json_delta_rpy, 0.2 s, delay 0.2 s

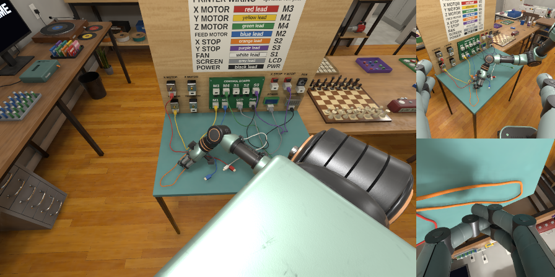R 485 -246 52, 38 56 -74, -56 77 30, 0, tips 0 2 138, 12 -8 140, -12 -6 142. L 430 128 554, 0 -96 -29, -100 0 0, 126, tips 0 75 145, 12 -74 147, -12 -74 147. Base. Camera 108 -51 746, 45 -42 -78, -68 -73 0

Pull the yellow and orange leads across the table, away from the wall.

{"right": {"position": {"x": 4.8, "y": -4.6, "z": -11.0}}, "left": {"position": {"x": 0.3, "y": -0.1, "z": -0.1}}}
